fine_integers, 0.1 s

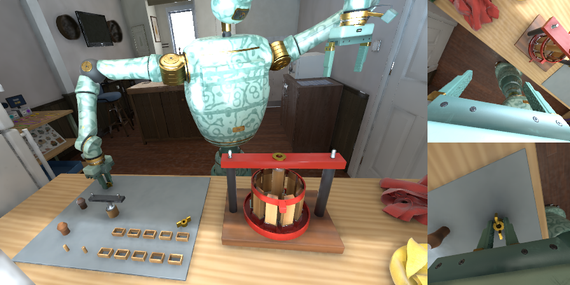R 111 -621 24, 0 0 -100, -85 53 0, 21. L 398 255 427, 0 0 -100, 0 -100 0, 110. Base. Camera 898 -304 543, -86 21 -47, 28 96 -9
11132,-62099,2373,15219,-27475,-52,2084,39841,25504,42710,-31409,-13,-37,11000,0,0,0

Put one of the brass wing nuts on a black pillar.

12330,-60747,5035,16284,-26854,-56,0,39816,25551,42739,-31414,-13,-43,11000,6,1,3
